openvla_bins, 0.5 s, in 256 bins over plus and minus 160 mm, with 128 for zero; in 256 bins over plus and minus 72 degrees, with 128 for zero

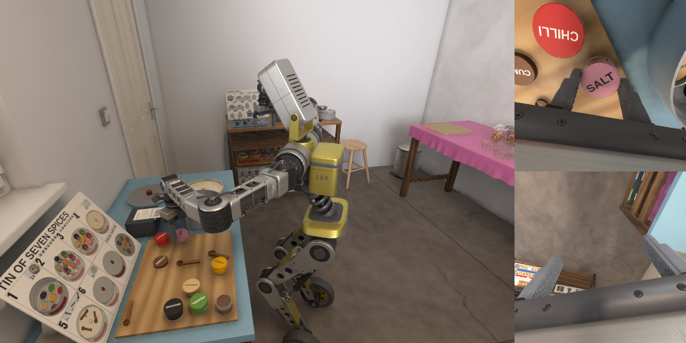R 42 -251 1508, 3 90 44, -81 28 -52, 110. L -297 231 1045, 4 90 43, 56 -38 74, 51. Base. Camera 1508, -4 -90 -43

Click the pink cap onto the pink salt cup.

128 128 128 128 128 128 255 129 138 133 128 128 128 80 128 128 128
